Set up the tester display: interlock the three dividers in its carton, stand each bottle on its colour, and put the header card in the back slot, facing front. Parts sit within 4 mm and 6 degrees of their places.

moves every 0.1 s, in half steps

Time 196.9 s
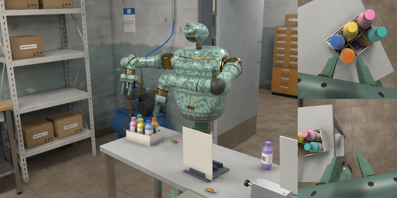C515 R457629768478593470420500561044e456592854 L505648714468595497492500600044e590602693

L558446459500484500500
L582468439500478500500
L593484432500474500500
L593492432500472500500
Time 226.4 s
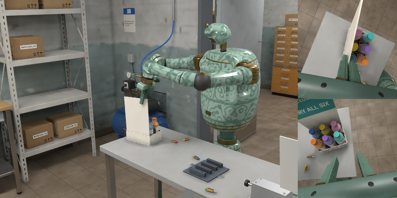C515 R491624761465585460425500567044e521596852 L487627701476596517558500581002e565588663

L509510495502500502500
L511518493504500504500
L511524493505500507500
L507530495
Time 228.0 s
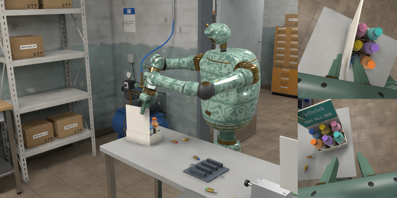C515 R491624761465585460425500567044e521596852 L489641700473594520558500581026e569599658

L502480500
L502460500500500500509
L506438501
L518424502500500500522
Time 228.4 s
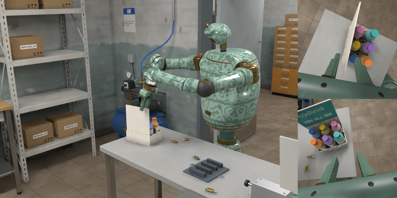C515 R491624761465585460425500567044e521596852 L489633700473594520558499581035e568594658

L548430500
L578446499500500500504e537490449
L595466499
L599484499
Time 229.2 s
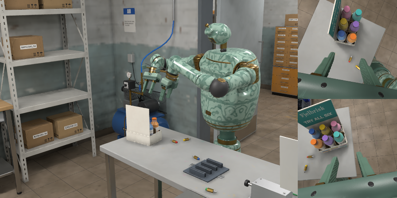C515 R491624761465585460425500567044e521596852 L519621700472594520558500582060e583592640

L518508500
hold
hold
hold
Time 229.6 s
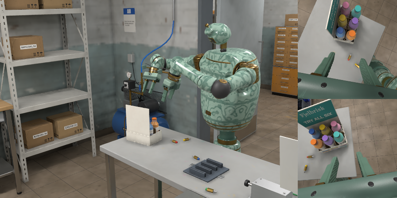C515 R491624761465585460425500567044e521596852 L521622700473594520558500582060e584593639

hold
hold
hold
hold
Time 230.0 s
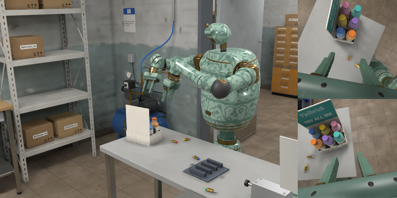C515 R491624761465585460425500567044e521596852 L521622700473594520558499582060e584593639

hold
hold
hold
hold
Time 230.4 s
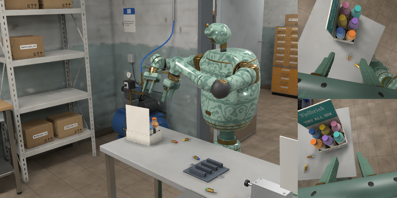C515 R491624761465585460425500567044e521596852 L521622700473594520558499582060e584593639

done
